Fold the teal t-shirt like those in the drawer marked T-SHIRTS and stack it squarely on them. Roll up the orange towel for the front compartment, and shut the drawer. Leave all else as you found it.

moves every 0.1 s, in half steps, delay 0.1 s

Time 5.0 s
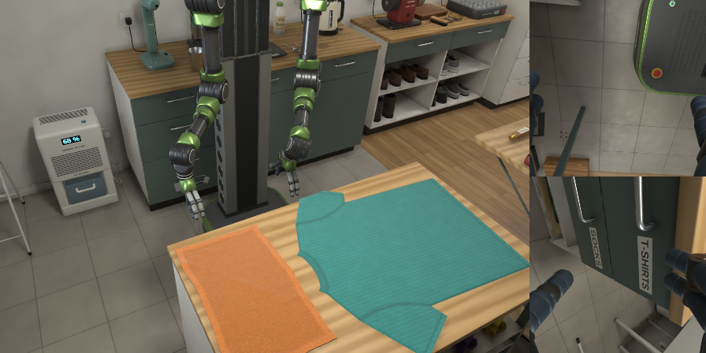C538 R444778540530574440533433434080t500451646i512548647m488548647e455701643 L529786600500600500455500589126t500575645i512426647m488426647e548700664

R541518521472500486500i500495500m500495500
R541520521472500486500t500505500i500495500m500495500
R542520523474500486500t500505500i500495500m500495500
R540520523474500486500t500505500i500495500m500495500
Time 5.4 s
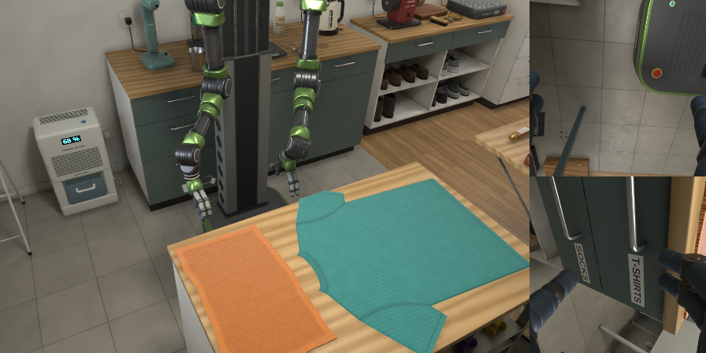C538 R451781543536561429527421446069t500456646i512542647m488542647e457700650 L529786600500600500455500589126t500575645i512426647m488426647e548700664

R540518523472500486500t500505500i500495500m500495500
R541518521472500486500t500505500i500495500m500495500
R541518521472500486500t500505500i500495500m500495500
R539518520474500488500t500505500i500495500m500495500
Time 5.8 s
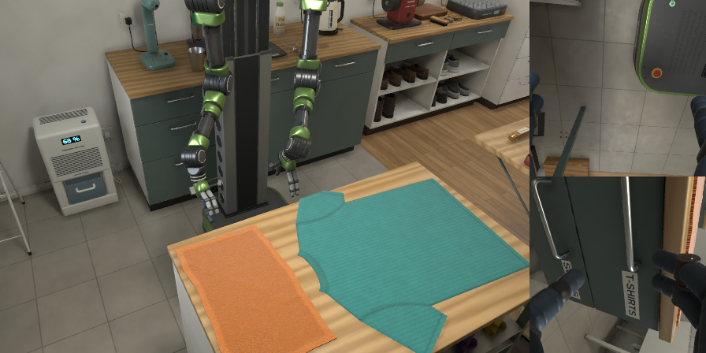C538 R458784546540546421521411459057t500462646i512537647m488537647e458699656 L529786600500600500455500589126t500575645i512426647m488426647e548700664

R527514516481500492500t500505500i500495500m500495500
Rt500507498i500494499m500494499
Rt500518495i500487497m500487497
Rt500505499i500496499m500496499
